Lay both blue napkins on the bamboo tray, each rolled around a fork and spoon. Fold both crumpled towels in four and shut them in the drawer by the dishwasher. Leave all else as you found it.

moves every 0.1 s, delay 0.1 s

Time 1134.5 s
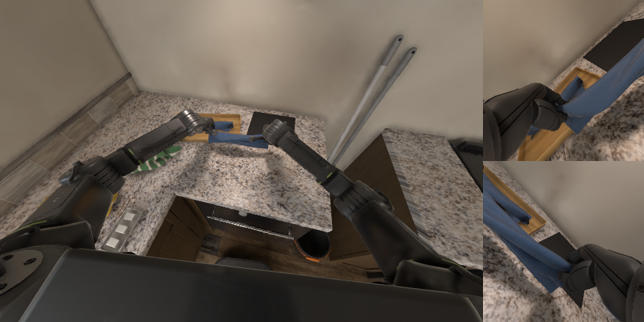C555 R523632371500599513506487599000t516544599i521551606m503547605r490542602l477545592e573598285 L462632382502599512483512402000t511455600i520449606m502448607r489458602l477456591e407587296 E506554

B504504504
B504504504
B504504505
B504504505
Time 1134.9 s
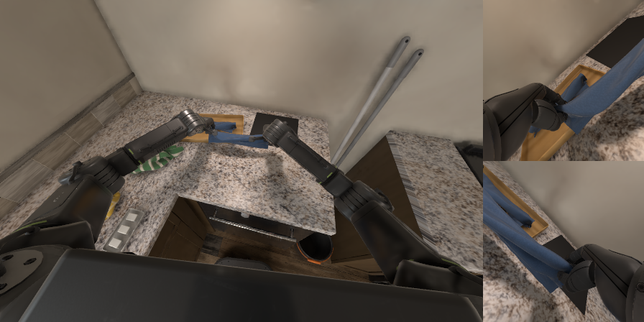C555 R523632371500599513506487599000t516544599i521551606m503547605r490542602l477545592e573598285 L462632382502599512483512402000t511455600i520449606m502448607r489458602l477456591e407587296 E506554

B504504504
B503504504
B503504504
B503503504
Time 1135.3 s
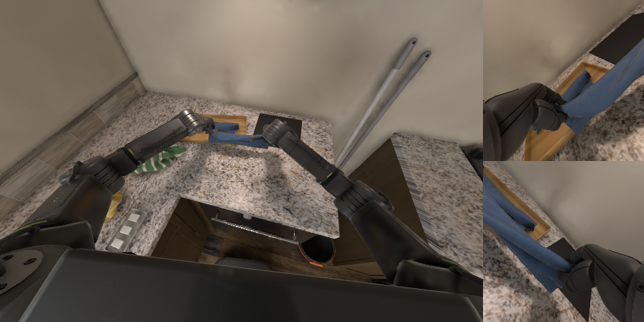C555 R523632371500599513506487599000t516544599i521551606m503547605r490542602l477545592e573598285 L462632382502599512483512402000t511455600i520449606m502448607r489458602l477456591e407587296 E506554

B503503504
B503503504
B503503503
B503503502
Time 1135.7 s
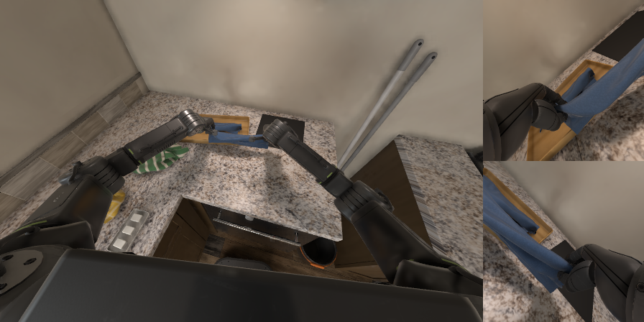C555 R523632371500599513506487599000t516544599i521551606m503547605r490542602l477545592e572598285 L462632382502599512483512402000t511455600i520449606m502448607r489458602l477456591e407587296 E506554

B502502502
B502502503
hold
B502502502
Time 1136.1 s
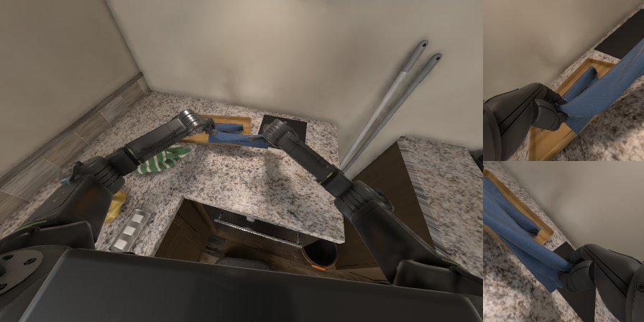C555 R523632371500599513506487599000t516544599i521551606m503547605r490542602l477545592e572598285 L462632382502599512483512402000t511455600i520449606m502448607r489458602l477456591e407587296 E506554

hold
B501501501
hold
hold
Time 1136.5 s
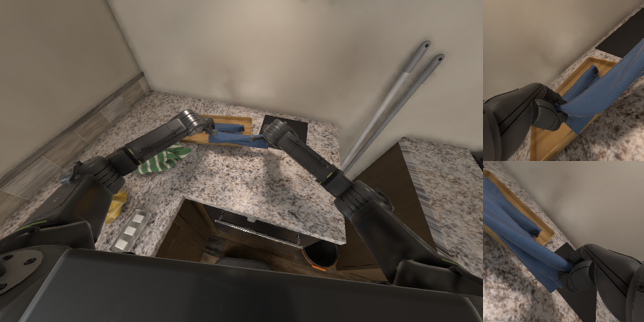C555 R523632371500599513506487599000t516544599i521551606m503547605r490542602l477545592e573598285 L462632382502599512483512402000t511455600i520449606m502448607r489458602l477456591e407587296 E506554

hold
B501501501
hold
hold
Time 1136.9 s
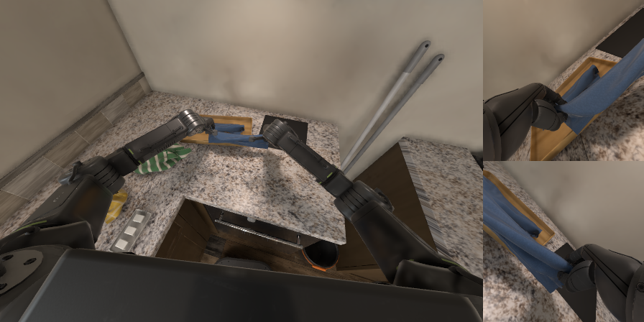C555 R523632371500599513506487599000t516544599i521551606m503547605r490542602l477545592e572598285 L462631382502599512483512402000t511455600i520449606m502448607r489458602l477456591e407587297 E506554

B501501501
B501501502
B502502502
B502502502
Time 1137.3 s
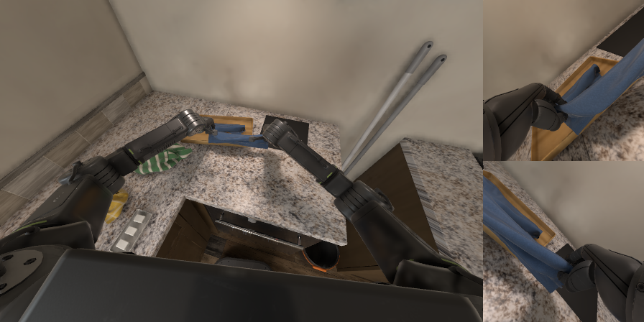C555 R523632371500599513506487599000t516544599i521551606m503547605r490542602l477545592e572598285 L462632382502599512483512402000t511455600i520449606m502448607r489458602l477456591e407587296 E506554

B502502502
B502502503
B503503503
B503503503
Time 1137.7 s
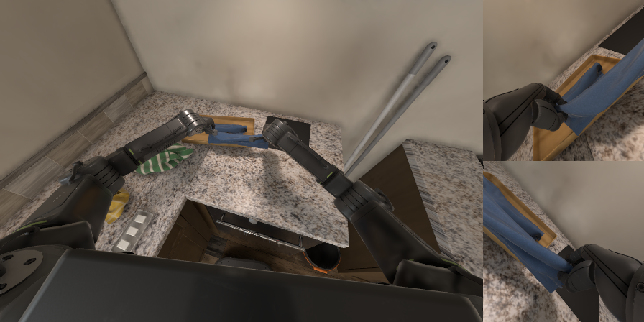C555 R523632371500599513506487599000t516544599i521551606m503547605r490542602l477545592e572598285 L462632382502599512483512402000t511455600i520449606m502448607r489458602l477456591e407587296 E506554

B503503503
B503503504
B503503504
B503504504
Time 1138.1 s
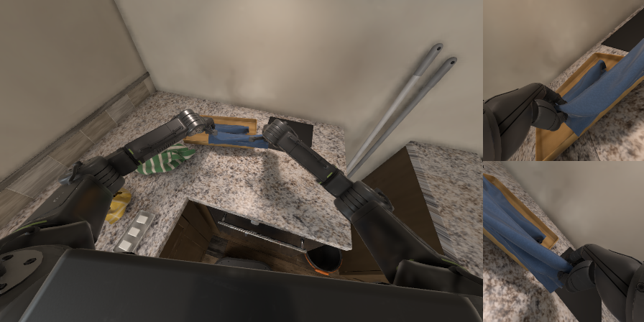C555 R523632371500599513506487599000t516544599i521551606m503547605r490542602l477545592e573598285 L462632382502599512483512402000t511455600i520449606m502448607r489458602l477456591e407587296 E506554

B504504504
B504504505
B504504505
Rt502520488 B504504505
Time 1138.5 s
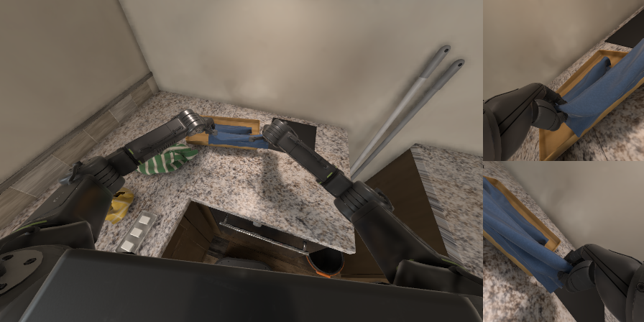C555 R523632371500599513506487599000t516544599i521551606m503547605r490542602l477545592e573598285 L462632382502599512483512402000t511455600i520449606m502448607r489458602l477456591e407587296 E506554

Lt506479486 B504504504
B504504505
Rt502520487i495476490l500499500 B504504505
Rm501491496 B504504505
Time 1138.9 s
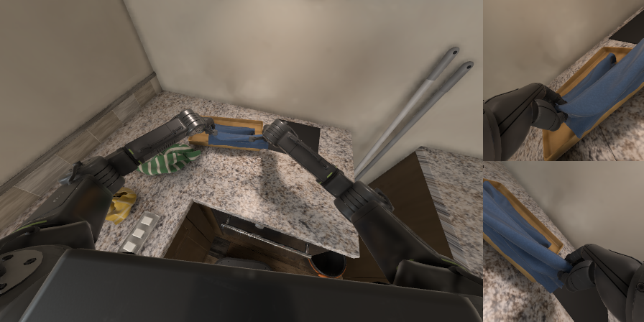C555 R523632371500599513506487599000t516545600i521552606m503548605r490542602l477545592e573598285 L462632382502599512483512402000t511455600i520449606m502448607r489458602l477456591e407587296 E506554

B504504504
Ri496475489m501490495r500499500 B504504505
Rl500499500 B504504505
B504504505
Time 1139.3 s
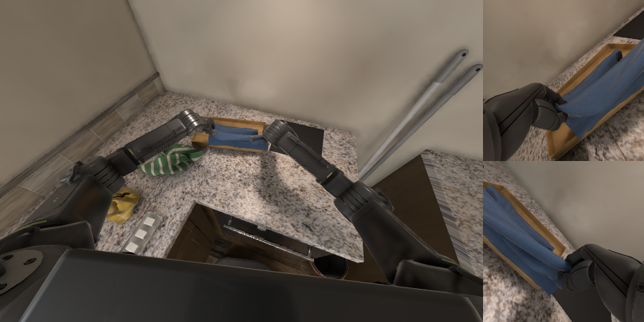C555 R523632371500599513506487599000t515544600i520552607m504547605r490542602l477544592e573598285 L462632382502599512483512402000t511455600i520449606m502448607r489458602l477456591e407587296 E506554

B504504504
B503504504
B503504504
B503503504
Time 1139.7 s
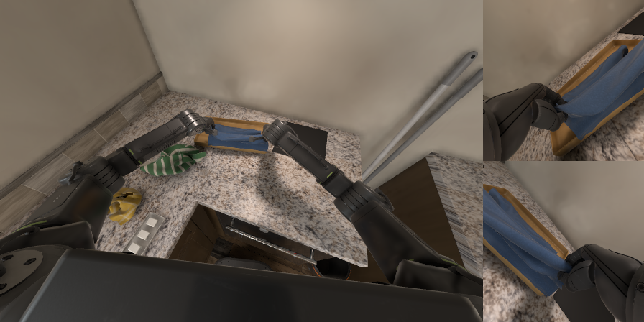C555 R523632371500599513506487599000t515544600i520552607m504547605r490541602l477543592e573598285 L462632382502599512483512402000t511455600i520449606m502448607r489458602l477456591e407587296 E506554

B504503504
B503503503
B503503503
B502502503
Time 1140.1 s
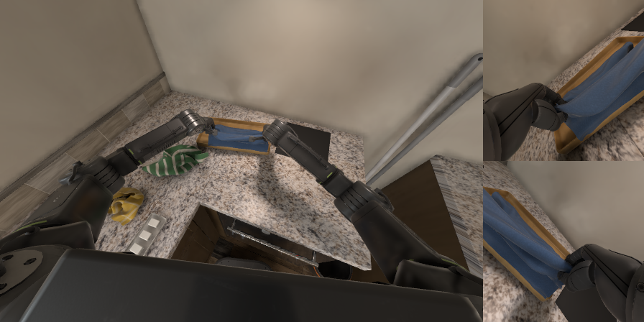C555 R523632371500599513506487599000t515544600i520552607m504547605r490541602l477543592e572598285 L462632382502599512483512402000t511455600i520449606m502448607r489458602l477456591e407587296 E506554

B502502503
B502502502
B502502502
B502502502
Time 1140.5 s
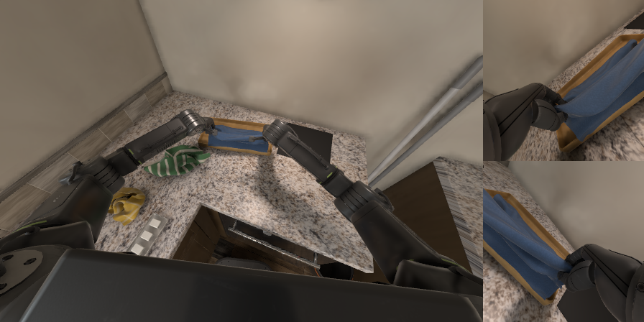C555 R523632371500599513506487599000t515544600i520552607m504547605r490541602l477543592e572598285 L462631382502599512483512402000t511455600i520449606m502448607r489458602l477456591e407587296 E506554

hold
hold
B500501501
hold
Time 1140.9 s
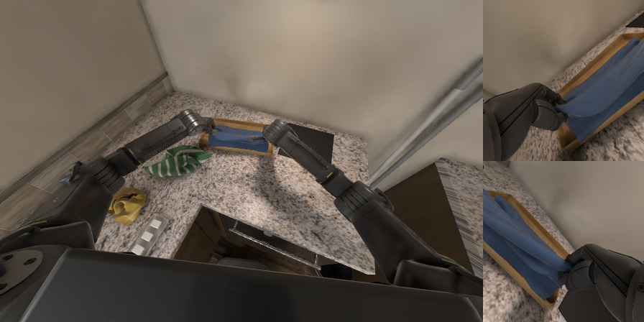C555 R523632371500599513506487599000t515544600i520552607m504547605r490541602l477543592e572598285 L462632382502599512483512402000t511455600i520449606m502448607r489458602l477456591e407587296 E506554

hold
hold
hold
hold
hold
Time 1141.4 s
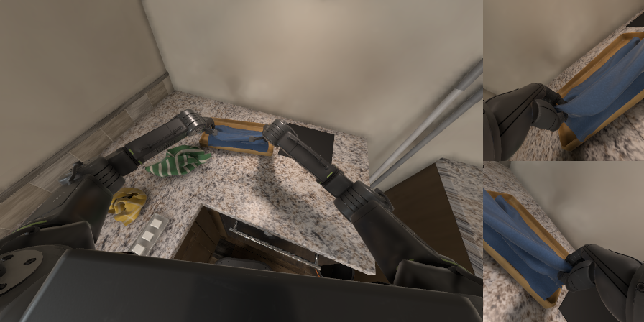C555 R523632371500599513506487599000t515544600i520552607m504547605r490541602l477543592e572598285 L462632382502599512483512402000t511455600i520449606m502448607r489458602l477456591e407587296 E506554

R500497499 L500497499
R500495500 L500494500
R499491502 L499491502
R499489503 L499488503
R499488503499500500500 L499488503
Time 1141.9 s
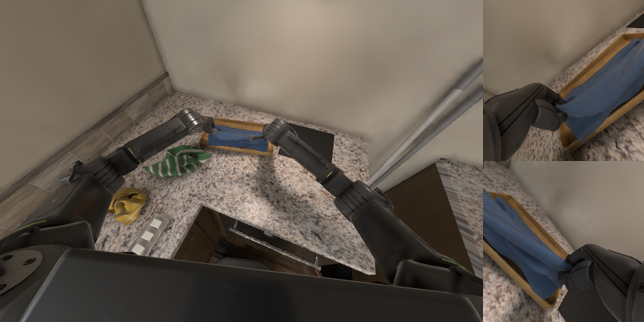C555 R523631372500599513506487599000t515544600i520552607m504547605r490541602l477543592e572598286 L462630382502599512483512402000t511455600i520449606m502448607r489458602l477456591e407586297 E506554

R499488502 L499489503
R499490501 L499491502
R499493501 L499492501
hold
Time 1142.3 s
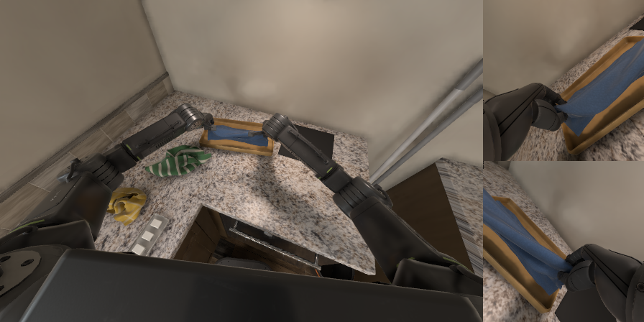C555 R522627373500599512506488599000t515544600i520552607m504547605r490541602l477543592e571596287 L461627384502599512483512402000t511455600i520449606m502448607r489458602l477456591e407585297 E506554

R500497499
hold
hold
R501499499
